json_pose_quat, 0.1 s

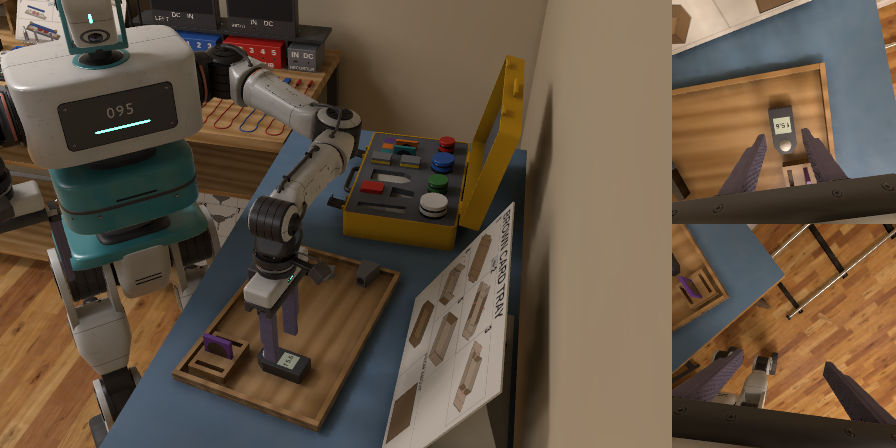R 372 -236 219, 0 0 -100, 0 -100 0, 128. L 548 119 79, 0 0 -100, 59 -80 0, 56. Base. Camera 1299 -187 934, -70 38 -60, 48 88 0
{"right": {"position": [0.372, -0.236, 0.219], "rotation": [0.001, -1.000, 0.001, 0.000], "gripper": 0.128}, "left": {"position": [0.548, 0.119, 0.079], "rotation": [0.001, 0.950, 0.313, -0.002], "gripper": 0.056}, "base": [0.000, 0.000, 0.000]}

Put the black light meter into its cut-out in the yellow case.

{"left": {"position": [0.549, 0.119, 0.072]}}
